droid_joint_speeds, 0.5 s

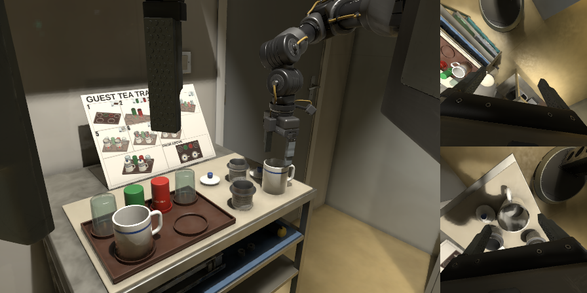R joints 93 73 -120 135 -69 -19 112, 303 -422 126, 0 0 -100, -58 81 0, 98. L joints 138 37 -116 138 -65 29 -171, 371 239 389, 0 0 -100, 0 100 0, 110. Torso joints 871. Base. Camera 286 361 442, 22 -91 -36, -97 -24 2

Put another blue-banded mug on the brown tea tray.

[0.00, 0.04, 0.00, 0.00, 0.02, 0.00, -0.03, 0.11, 0.00, 0.00, 0.01, 0.01, 0.00, 0.00, 0.01, 0.00, 0.000, 0.000, 0.000, 0.000]
